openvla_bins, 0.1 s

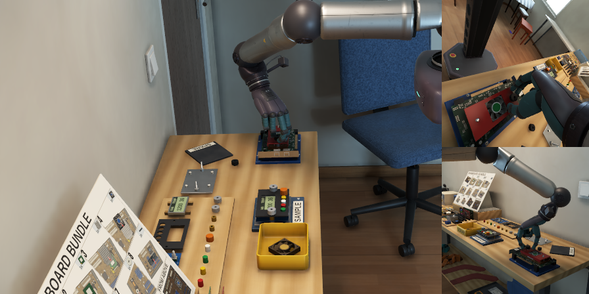R 157 -34 2001, 8 89 45, 49 35 -80, 29, tips 15 25 124, 24 69 126, 7 69 125, -10 40 66, -22 39 59. Base. Camera 1756, -8 -89 -44

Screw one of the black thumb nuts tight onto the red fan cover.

128 128 128 125 88 108 77 128 128 128 128 128 128 128 128 128 128 128 128 128 128 128 128 128 128
